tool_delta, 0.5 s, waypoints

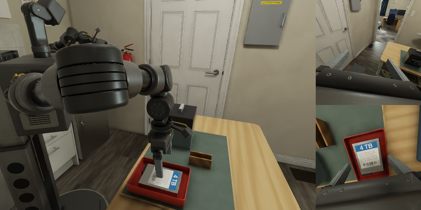R 34 399 466, 10 100 -3, -29 0 -96, 109. L -305 95 1266, 95 29 14, 10 16 -98, 110. Camera 1354, 1 38 93, 100 -3 0

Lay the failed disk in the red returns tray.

R488505433500531501500 L500500500
